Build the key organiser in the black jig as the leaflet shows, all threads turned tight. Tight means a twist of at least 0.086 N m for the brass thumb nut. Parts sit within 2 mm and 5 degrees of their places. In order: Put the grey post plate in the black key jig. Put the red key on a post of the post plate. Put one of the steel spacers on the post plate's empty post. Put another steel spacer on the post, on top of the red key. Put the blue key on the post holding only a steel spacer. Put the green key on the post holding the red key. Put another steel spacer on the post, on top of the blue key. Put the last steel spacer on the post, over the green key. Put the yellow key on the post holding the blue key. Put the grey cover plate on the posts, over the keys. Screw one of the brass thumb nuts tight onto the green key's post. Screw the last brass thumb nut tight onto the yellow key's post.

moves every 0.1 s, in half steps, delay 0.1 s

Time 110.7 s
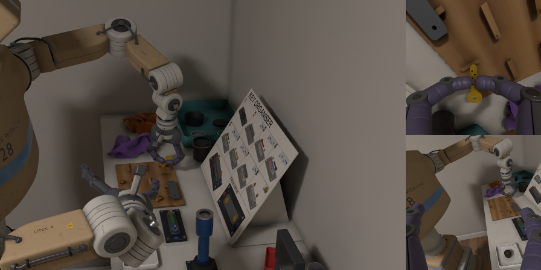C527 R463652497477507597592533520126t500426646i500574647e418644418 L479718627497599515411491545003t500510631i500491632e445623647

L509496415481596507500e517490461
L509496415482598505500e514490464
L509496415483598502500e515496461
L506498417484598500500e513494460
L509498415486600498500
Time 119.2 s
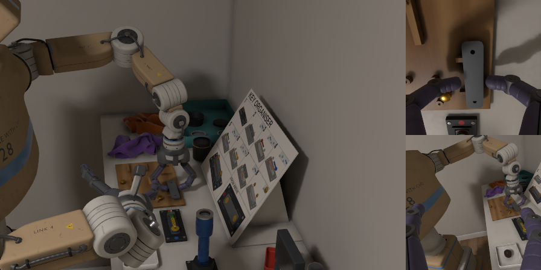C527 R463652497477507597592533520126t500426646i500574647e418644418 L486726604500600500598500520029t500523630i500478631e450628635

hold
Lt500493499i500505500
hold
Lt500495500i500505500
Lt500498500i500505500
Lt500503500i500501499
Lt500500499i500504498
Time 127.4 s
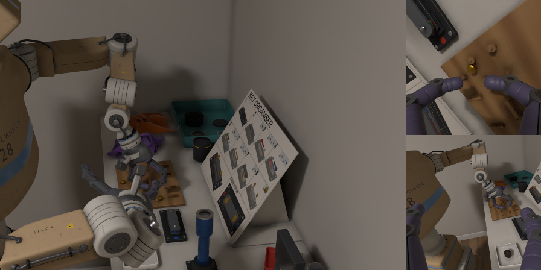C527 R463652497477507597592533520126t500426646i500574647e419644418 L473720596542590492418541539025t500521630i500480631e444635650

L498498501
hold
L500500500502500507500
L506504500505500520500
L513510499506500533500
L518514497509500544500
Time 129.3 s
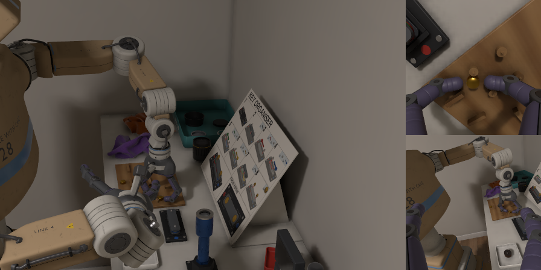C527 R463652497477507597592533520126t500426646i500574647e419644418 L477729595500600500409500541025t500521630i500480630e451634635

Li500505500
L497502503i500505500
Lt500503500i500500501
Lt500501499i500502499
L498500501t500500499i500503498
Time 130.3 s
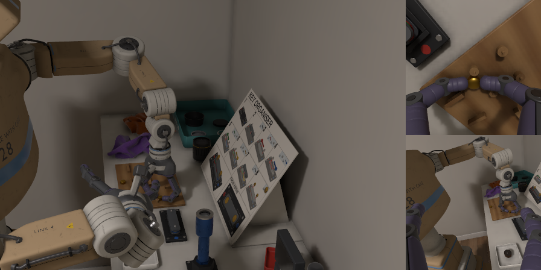C527 R463652497477507597592533520126t500426646i500574647e419644418 L477729595500600500409500541013t500516629i500486630e451634635

Li500503499
hold
hold
L498490501
L498480501
L498462499500498500500
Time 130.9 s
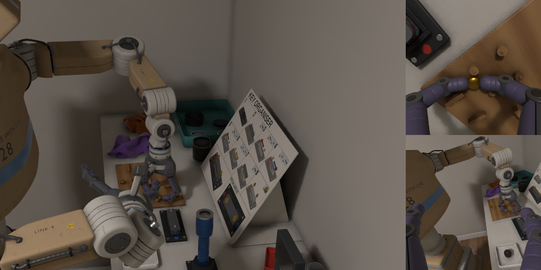C527 R463652497477507597592533520126t500426646i500574647e419644418 L477727595500600500409500541012t500516630i500487630e451633635

L500452494500496500500t500497499e502464492
L509456475500490500500e507462469
L517468453500484500500e512480447
L527482433500476500500e516496426
L529494423500470500500
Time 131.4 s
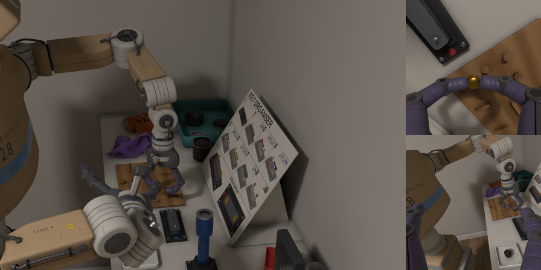C527 R463652497477507597592533520126t500426646i500574647e419644418 L481718585500600500404500530012t500515630i500487630e453627626

L525506430500474500500
L518514451501482498500
L509514474499490498500
L502510492
L499504502
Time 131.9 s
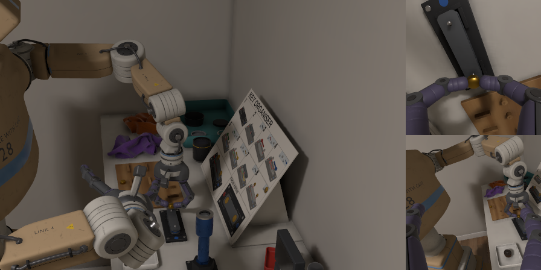C527 R463652497477507597592533520126t500426646i500574647e419644418 L486721573500600500401500515012t500515630i500487630e454631612

hold
hold
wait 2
L497498503500498500500
hold
L495498503500500500500
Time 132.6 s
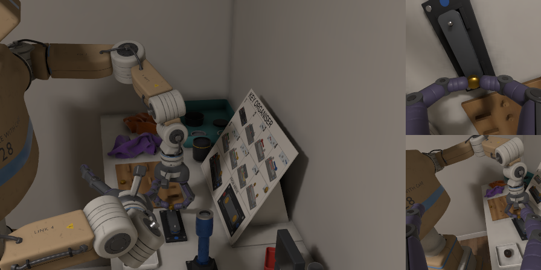C527 R463652497477507597592533520126t500426646i500574647e419644418 L486722573500600500401500514012t500515630i500487630e454631612

hold
hold
hold
L497500503500472500500
L496504505500448500500
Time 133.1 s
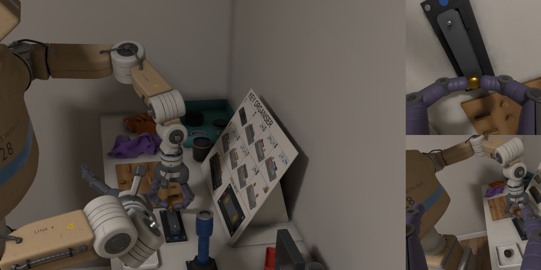C527 R463652497477507597592533520126t500426646i500574647e419644418 L486722574500600500400500507012t500515630i500487630e454632612

L497506503500460500500
L497506503
L498506501
L498504501
hold
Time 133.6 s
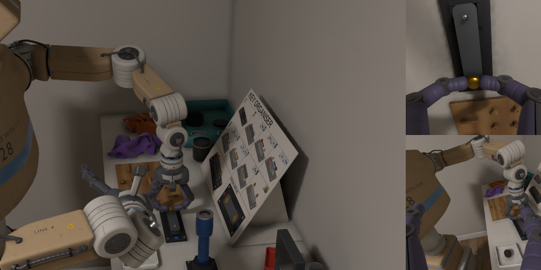C527 R463652497477507597592533520126t500426646i500574647e419644418 L486724574500600500401500489012t500515629i500486630e454634612

hold
L498498501500530500500t500497499i500505499
L498498501500562500500t500495497i500508497
L497498503500586500500t500494497i500509496e501482490
L498498501500602500500t500493497i500510496
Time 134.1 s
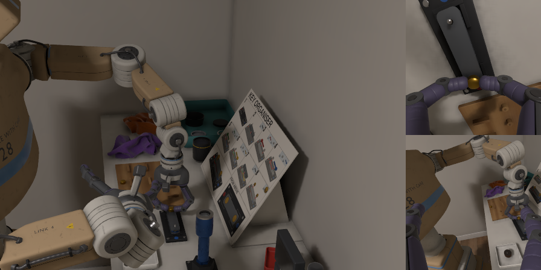C527 R463652497477507597592533520126t500426646i500574647e419644418 L486724574500600500404500529011t500514629i500487630e454632611

L498498501500608500500i500510495
L498498501498608501500t500494497
L497498503498608501500e497478489
L497498503500608500500
L497496503500610500500e499486489
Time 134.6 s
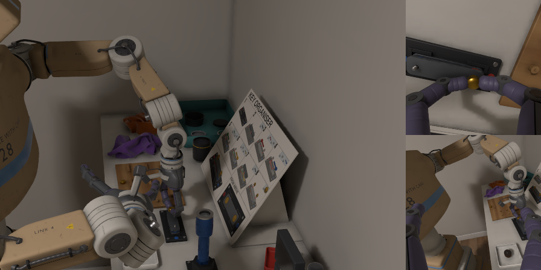C527 R463652497477507597592533520126t500426646i500574647e419644418 L486724574500600500474500597010t500514629i500487630e454626609

L498496501500610500500e501500496
L498498501500608500500e502506499
L497498503500610500500
L497498503500610500500e500500494
L498498501500610500500e501508496
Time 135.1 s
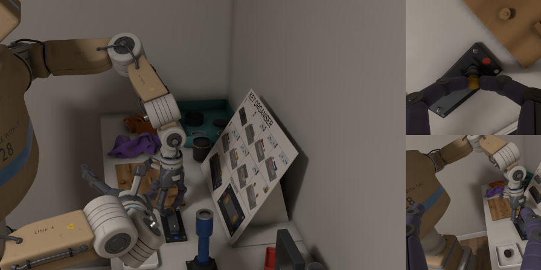C527 R463652497477507597592533520126t500426646i500574647e419644418 L485724574500600500570500571010t500514629i500487630e453625609

L497498503500610500500e502508501
L497496503500610500500
L497498503500608500500e500500494
L498498501500610500500e501508496
L498496501500608500500e501506496
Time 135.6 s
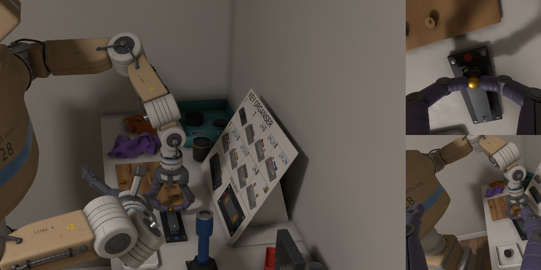C527 R463652497477507597592533520126t500426646i500574647e419644418 L485724574500600500597500476010t500514629i500487630e454625609

L497496503500608500500e501504498
L497498503500608500500
L497498503500608500500e500502494
L497496503500610500500e501510498
L499498504500612500500
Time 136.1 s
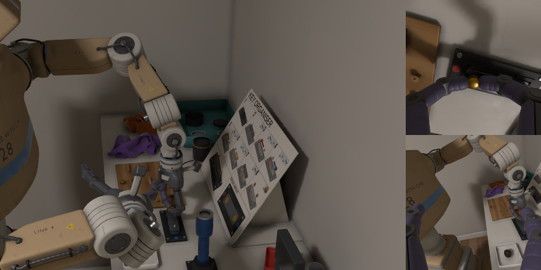C527 R463652497477507597592533520126t500426646i500574647e419644418 L485724574500600500530500405010t500514629i500487630e454625609

L499498504500610500500e500502494
L498496501500608500500e501506496
L497498503499610502500
L497498503499608502500
L499496502500596500500
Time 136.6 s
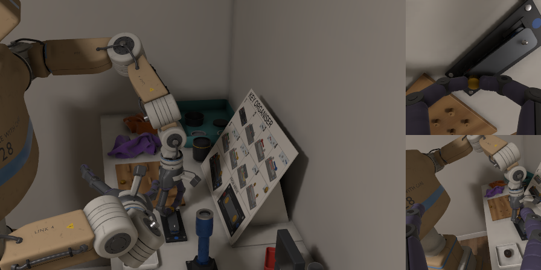C527 R463652497477507597592533520126t500426646i500574647e419644418 L486724574500600500434500425010t500514629i500487630e453623608

L498496501498574499500
L497496503498540499500
L497496503500512500500
L499496504500502500500
hold
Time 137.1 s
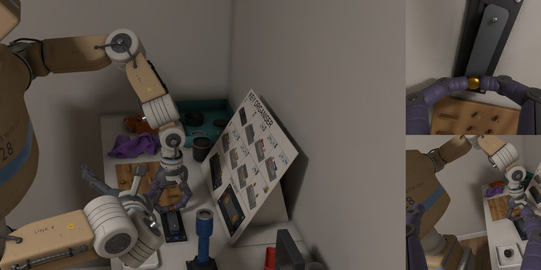C527 R463652497477507597592533520126t500426646i500574647e419644418 L486724574500600500412500453010t500514629i500487630e453621607

hold
L498498501
Lt500496498i500507496
L497496503500498500500t500499500i500503499
L497496503500492500500t500501500i500499500
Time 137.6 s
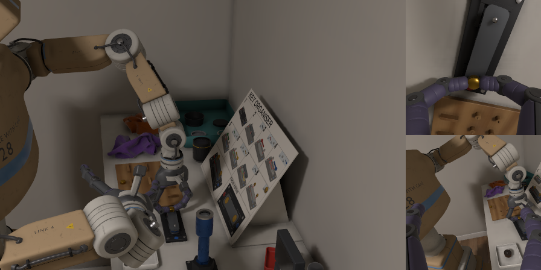C527 R463652497477507597592533520126t500426646i500574647e419644418 L486724574500600500412500452011t500515629i500487630e453621607

L498496501500468500500t500503500i500497500
L498498501500440500500t500504500i500496500
L497498503500416500500
L495498503501398498500t500501500i500497500
L496498501501392498500
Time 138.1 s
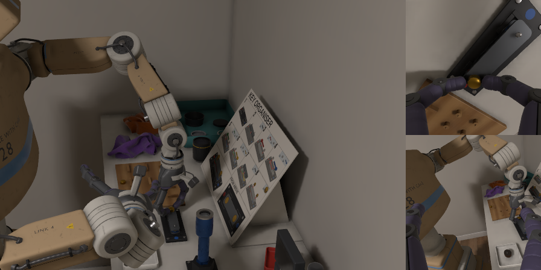C527 R463652497477507597592533520126t500426646i500574647e419644418 L486724574500600500456500410020t500519630i500483631e454625609

L498498501500392500500
L495498503500390500500
L497498503501392498500
L497498503501390498500
L496498501500392500500
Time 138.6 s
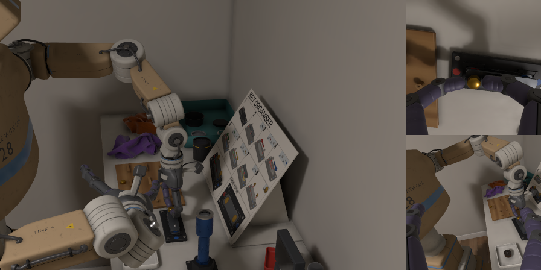C527 R463652497477507597592533520126t500426646i500574647e419644418 L485724574500600500554500416020t500519630i500482631e454631612

L496498501500392500500e501514496
L498498501500390500500e500506494
L498496501501392498500e499504496
L498496501501394498500t500501500e500500494
L498498501500394500500e498498491
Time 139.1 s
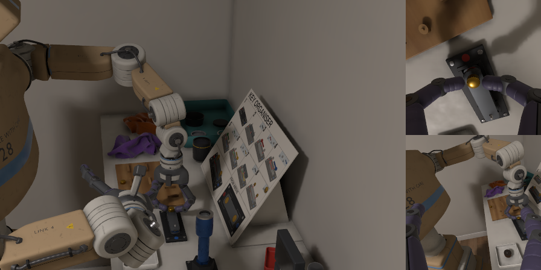C527 R463652497477507597592533520126t500426646i500574647e419644418 L485724574500600500600500503020t500519630i500482631e454633612

L498498501500392500500
L498498501500390500500e497506495
L497498503500390500500e497498495
L498496501501392498500e498498493
L498498501501390498500e498500493
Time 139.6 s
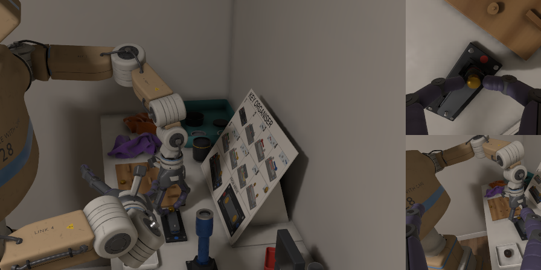C527 R463652497477507597592533520126t500426646i500574647e419644418 L486724574500600500549500587021t500519630i500482631e454633612

L498498501498394499500e501500496
L497498503498392499500e502504499
L497496503500392500500e502502494
L498498501500392500500e501498490
L498498501500390500500
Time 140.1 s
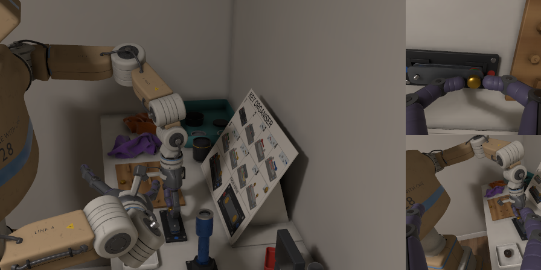C527 R463652497477507597592533520126t500426646i500574647e419644418 L486724574500600500452500587021t500519630i500482630e454632612

L498496501500392500500e500506494
L499498504501390498500e500500494
L499498504501394498500e499502496
L497498503500406500500
L497498503500426500500
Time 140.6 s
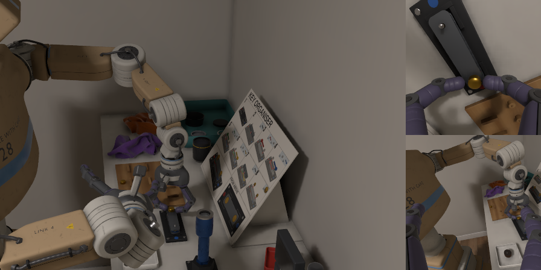C527 R463652497477507597592533520126t500426646i500574647e419644418 L486724574500600500400500509021t500519630i500482630e454634612

L495498503498458499500
L497496503498486499500
L498496501500498500500
hold
hold
